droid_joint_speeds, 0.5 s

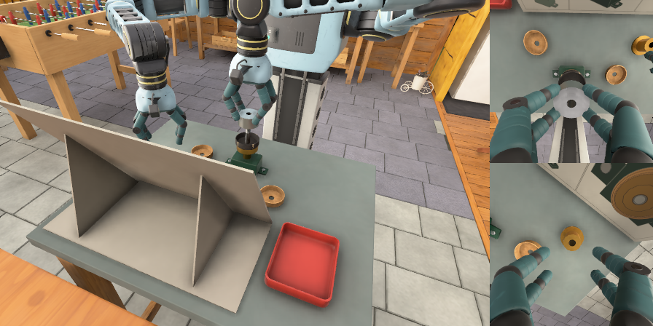R joints 88 39 -91 97 -92 88 -73, 490 -146 82, 0 0 -100, 65 -76 0, 56, tips 19 -36 132, 19 36 131, -19 36 131, -19 -36 131. L joints 114 26 -104 108 -71 80 -6, 404 43 159, 0 0 -100, 11 -99 0, 28, tips 19 22 130, 19 -22 131, -19 -22 131, -19 22 130. Torso joints 657. Base. Camera 900 278 458, -70 -34 -63, -46 89 3

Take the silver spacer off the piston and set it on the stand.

[0.00, 0.00, 0.00, 0.00, 0.00, 0.00, 0.00, 0.50, 0.000, 0.000, 0.000, 0.000, 0.000, 0.000, 0.000, 0.000, 0.000, 0.000, 0.000, 0.000, 0.07, 0.57, -0.13, 0.35, -0.10, 0.02, -0.23, 0.89, 0.000, 0.000, 0.000, 0.000, 0.000, 0.000, 0.000, 0.000, 0.000, 0.000, 0.000, 0.000, -0.001, 0.000, 0.000, 0.000]
